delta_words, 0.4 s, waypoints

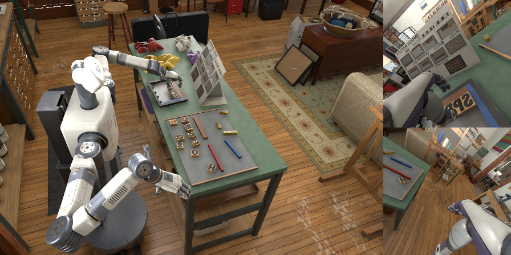R -48 980 632, 0 100 0, 100 0 7, 96, tips 15 -12 123, 21 106 124, 4 106 125, -13 107 122, -28 104 102. L -76 1165 1576, 16 99 5, -91 16 -39, 50, tips 14 -14 124, 24 -79 125, 7 -79 125, -10 -41 66, -21 -40 58. Base. Camera 1249, 2 70 71, 100 -3 0

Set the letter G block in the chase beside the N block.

R right 0 L right 37 near 118 tipnear 1 tipleft 3 open 1t500500500i500499500m500499500r500501500l500501501 B500500500
